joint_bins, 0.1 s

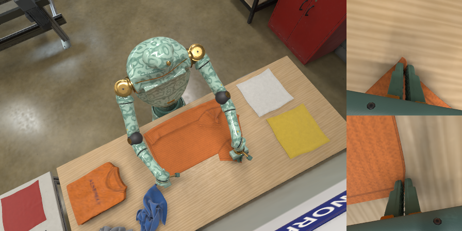R joints 63 18 -38 50 80 -118 -35, 604 -270 814, -5 -1 -100, 100 -1 -5, 4. L joints 73 11 -58 32 66 -68 37, 722 222 817, 41 0 -91, -2 -100 -1, 6. Torso joints 309. Base. Camera 751 -148 2189, -36 8 -93, 45 89 -9

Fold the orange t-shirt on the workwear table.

128 128 128 128 128 128 128 0 128 128 128 128 128 128 128 0 128 128 128 128
